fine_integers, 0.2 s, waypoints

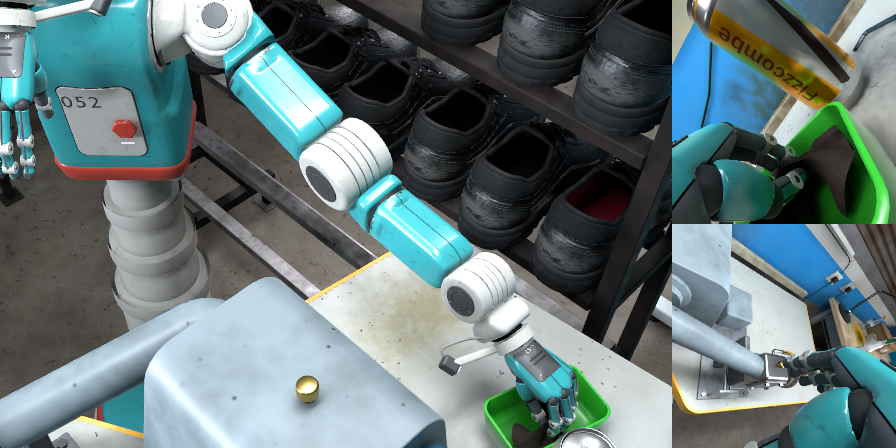R 345 34 1107, 0 0 -100, 100 0 0, 63, tips 10 -8 81, 14 69 82, 3 70 83, -8 70 80, -19 69 68. L 428 514 789, 28 24 -93, -70 -61 -37, 0, tips 13 -31 80, 15 -39 83, 3 -36 82, -8 -33 81, -18 -33 72. Camera 868 286 1550, -69 0 -72, 0 100 1
34491,3401,110749,22222,22199,-41,6340,982,-761,8133,1394,6941,8211,259,6984,8273,-829,7005,8029,-1858,6864,6762,42830,51395,78886,-25398,11625,-2187,0,1265,-3086,8012,1544,-3932,8294,317,-3585,8205,-813,-3260,8053,-1806,-3346,7194

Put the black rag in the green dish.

34493,3378,110739,22224,22200,-19,6340,982,-761,8133,1394,6941,8211,259,6983,8273,-830,7005,8029,-1858,6863,6762,42708,51307,78910,-25396,11630,-2187,0,1226,-4166,7486,1374,-2872,7881,278,-3287,7978,-812,-3248,8050,-1798,-3343,7194
